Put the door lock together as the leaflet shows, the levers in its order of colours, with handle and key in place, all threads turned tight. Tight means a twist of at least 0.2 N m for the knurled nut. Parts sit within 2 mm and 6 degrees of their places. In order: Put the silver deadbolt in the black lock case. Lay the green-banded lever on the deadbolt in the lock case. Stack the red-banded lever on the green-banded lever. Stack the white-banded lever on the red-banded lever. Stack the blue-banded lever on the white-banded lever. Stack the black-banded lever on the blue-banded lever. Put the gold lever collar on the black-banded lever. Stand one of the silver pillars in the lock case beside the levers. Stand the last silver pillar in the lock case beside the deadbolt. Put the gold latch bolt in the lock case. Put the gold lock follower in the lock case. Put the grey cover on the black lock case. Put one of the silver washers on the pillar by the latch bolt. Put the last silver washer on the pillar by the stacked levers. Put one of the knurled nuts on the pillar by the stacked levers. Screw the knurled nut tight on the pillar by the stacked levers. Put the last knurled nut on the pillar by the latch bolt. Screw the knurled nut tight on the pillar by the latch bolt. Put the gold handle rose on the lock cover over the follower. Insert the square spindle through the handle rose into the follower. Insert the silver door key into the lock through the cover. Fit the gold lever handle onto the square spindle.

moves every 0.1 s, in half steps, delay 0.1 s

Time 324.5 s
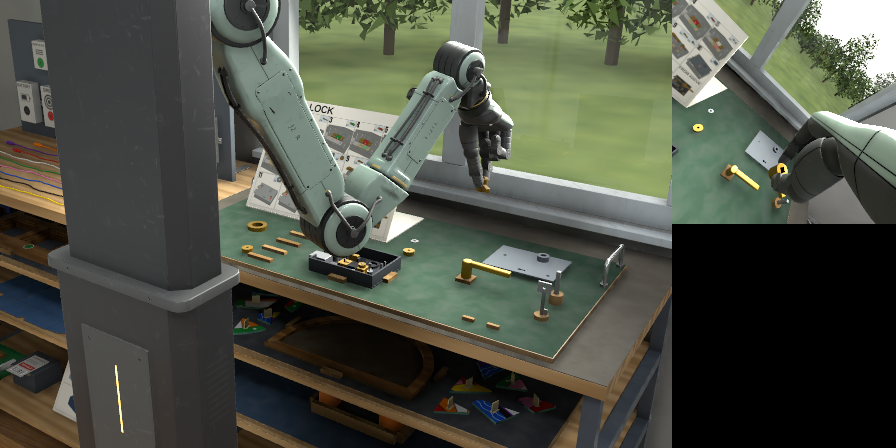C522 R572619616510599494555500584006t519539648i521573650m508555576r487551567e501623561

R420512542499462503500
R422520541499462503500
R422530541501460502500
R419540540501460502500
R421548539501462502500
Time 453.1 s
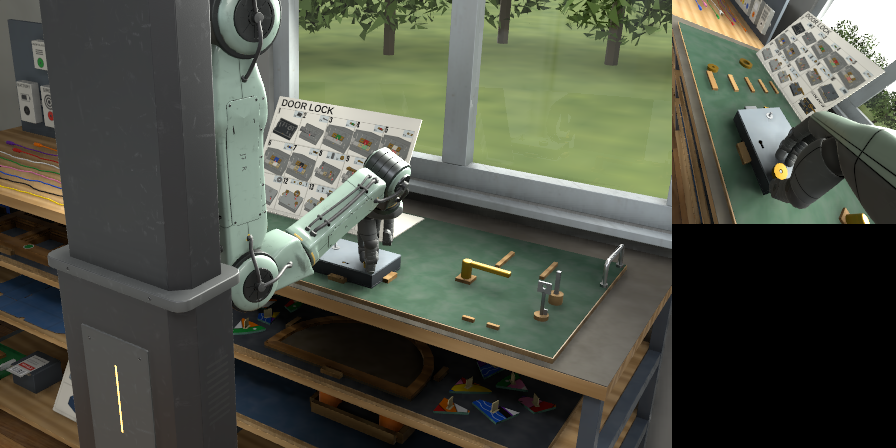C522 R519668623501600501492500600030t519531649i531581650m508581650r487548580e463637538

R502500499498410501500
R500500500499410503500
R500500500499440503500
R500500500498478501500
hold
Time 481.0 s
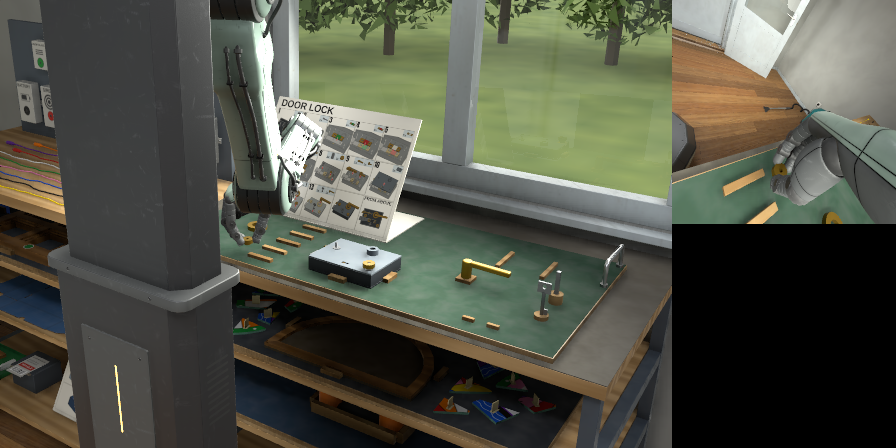C522 R452671661500600500400500494015t520536649i531570650m508570650r487551568e470614583

Re500466500
R500498500e500470500
Re500474500
hold
R500498500e500490500
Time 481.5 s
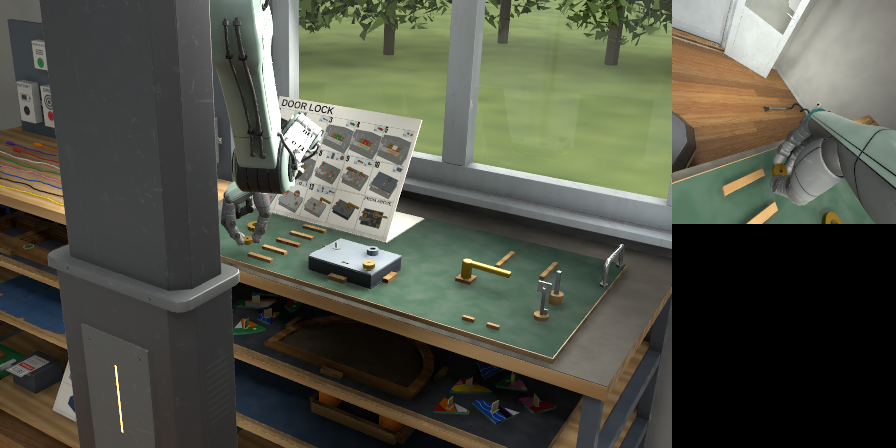C522 R452671661500600500400500494015t520536649i531570650m508570650r487551568e470604584

hold
hold
hold
hold
R516480496500504500500
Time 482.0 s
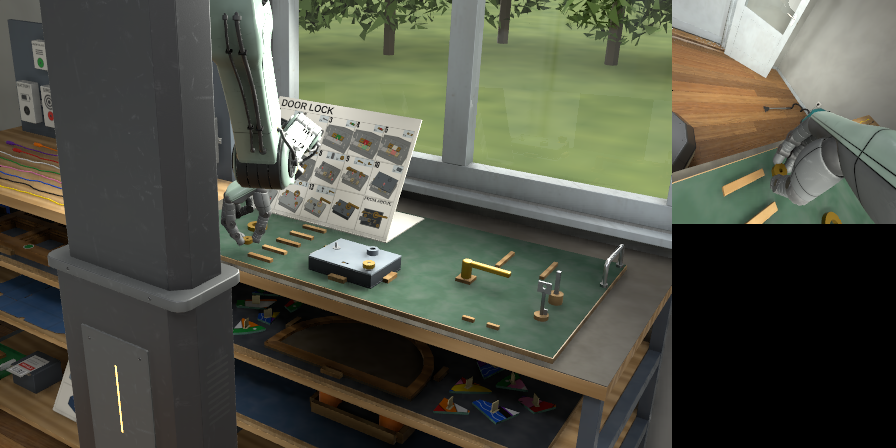C522 R452671661500600500400500494015t520536649i531570650m508570650r487551568e470603584

R534464491500508500500
R554464487500514500500
R573472484500520500500
R586480482498524501500
R592486481498524501500
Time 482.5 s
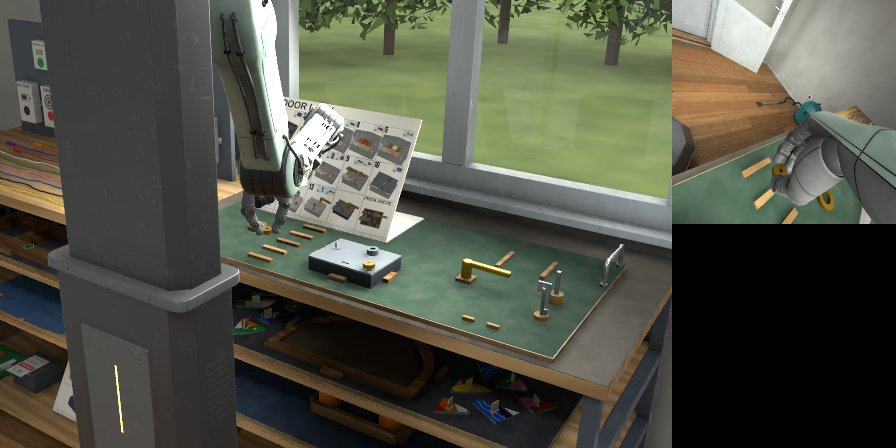C522 R466663657499600500400499507015t520536649i531570650m508570650r487551568e473605579

R592492481497524499500
R589496480497524499500
R583500481499522498500
R573502484499518498500
R563504487500514500500
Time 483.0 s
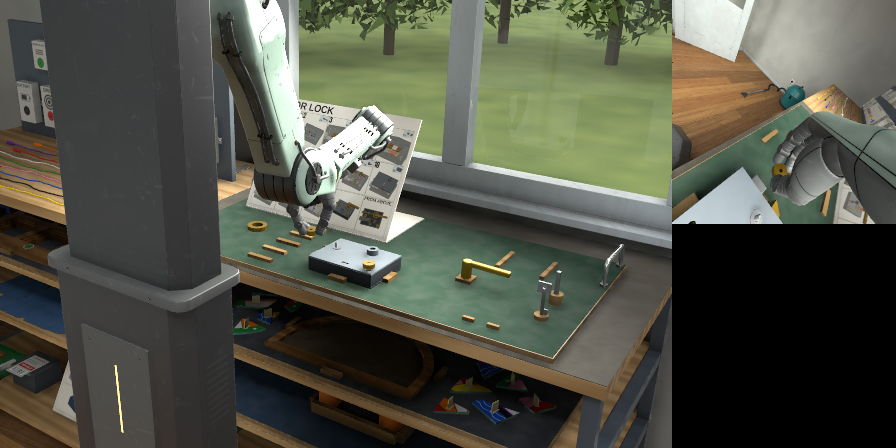C522 R490662652499600499404499528015t520536649i531570650m508570650r487551568e481606573

R553506490500510500500
R541508492499508498500
R529508494
R516506496
hold
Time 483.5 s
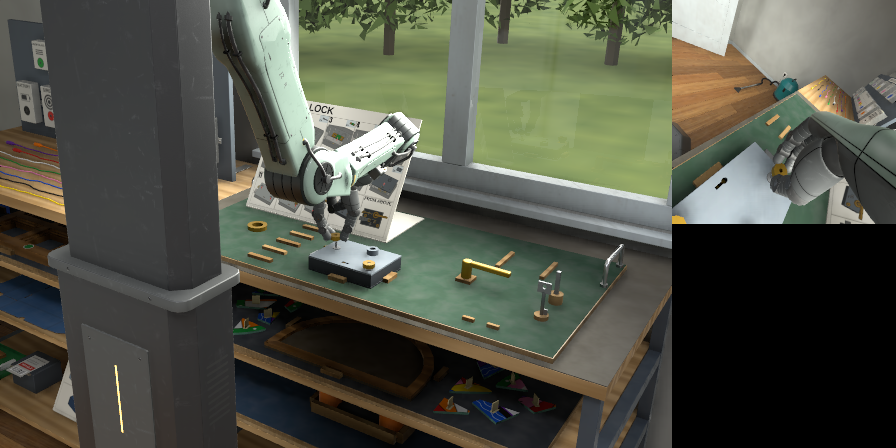C522 R502664650498600499407499536015t520536649i531570650m508570650r487551568e486605572

hold
R498498501
hold
Ri497489496
hold
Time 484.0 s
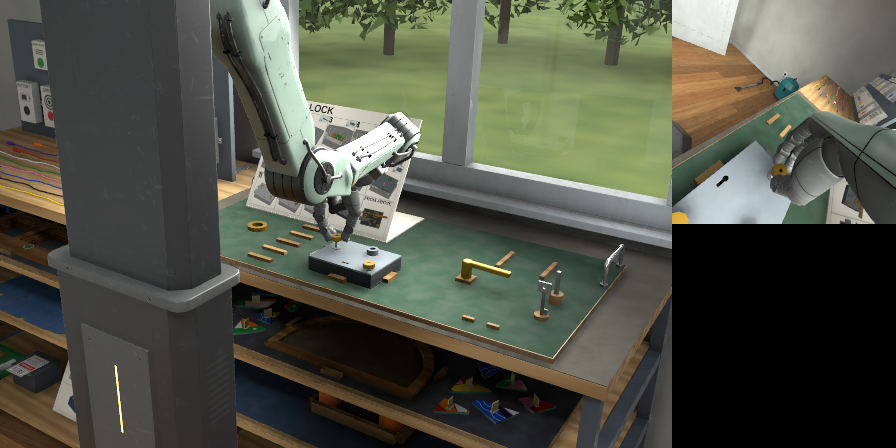C522 R502664650499600499407499536015t520536649i531570650m508570650r487551568e486605573

hold
R500498500500502500500
hold
hold
R499500498
hold
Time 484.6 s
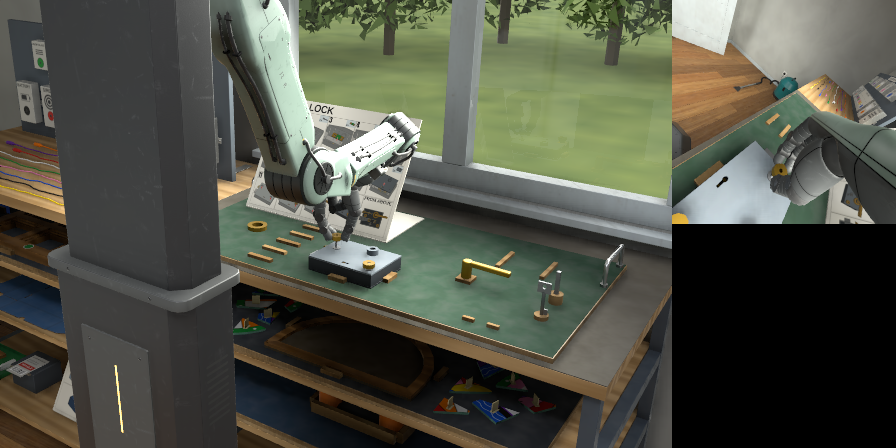C522 R502664650499600499407499536015t520536649i531570650m508570650r487551568e486605572

R500502500
R500504500
R500506500
R500506500
R500506500
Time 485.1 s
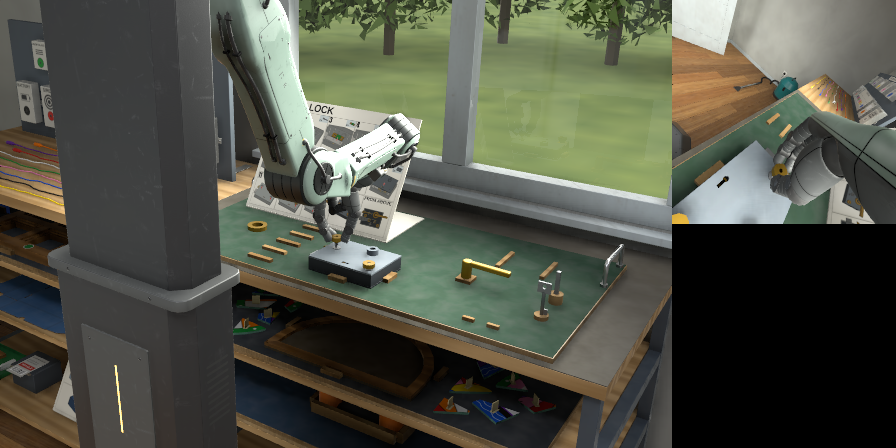C522 R502665650499600499407499536015t520536649i531570650m508570650r487551568e486605572

R500508500
R500510500
R500508500
hold
hold
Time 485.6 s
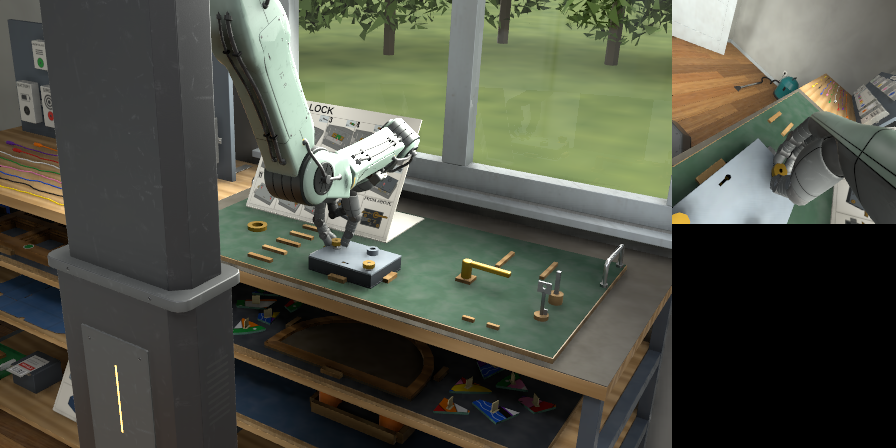C522 R502667649499600499407499536015t520536649i531570650m508569650r487551568e486605572

R500504500502514499500
R500504500502534499500
R500504500501560497500t502519495m500492497
R500504500501580497500
R502504499502584499500
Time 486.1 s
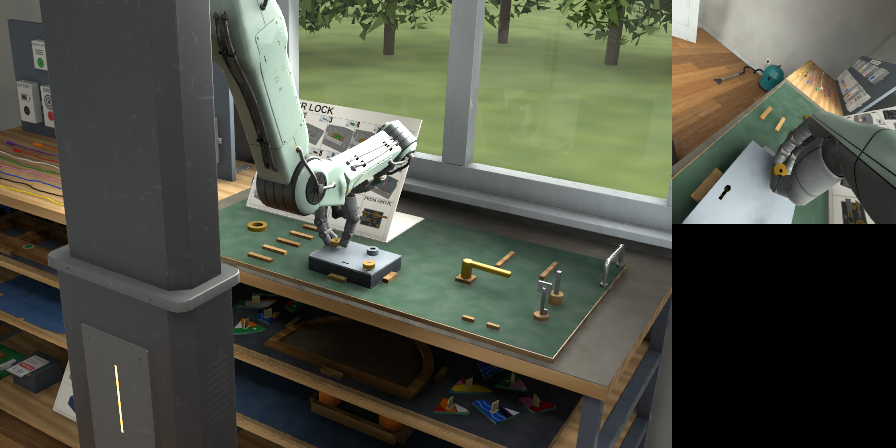C522 R502667650500600500419500559015t520536649i531570650m508569650r487551568e482609565

R502504499500580500500
R500504500500576500500
R500504500502568499500
R499504498502562499500
R499504498502558499500
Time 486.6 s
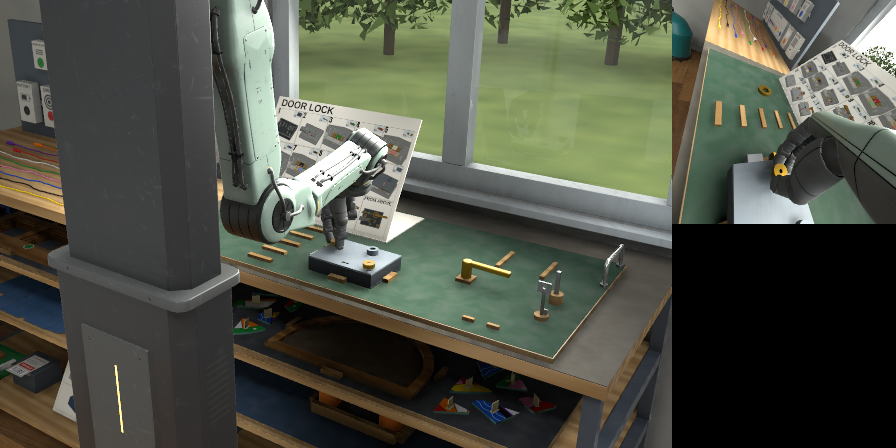C522 R502667650500600500478500598015t520535649i531570650m508569650r487551568e469613548

R499504498500556500500
R500504500500556500500
R498504501502554499500
R497504499502552499500
R497504499500552500500
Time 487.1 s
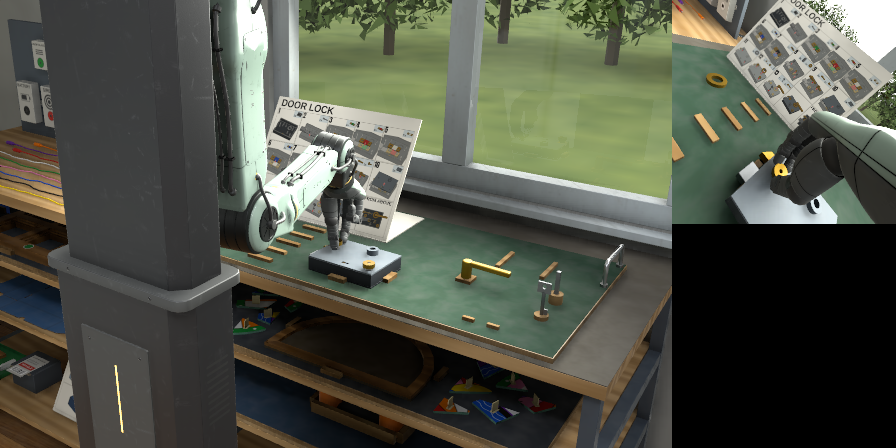C522 R503667650500600501531499595015t519535649i530569650m508569650r487551568e464614540

R498504501500554500500
R498504501500554500500
R496502500500554500500
R496504502498554501500
R496504502498558501500
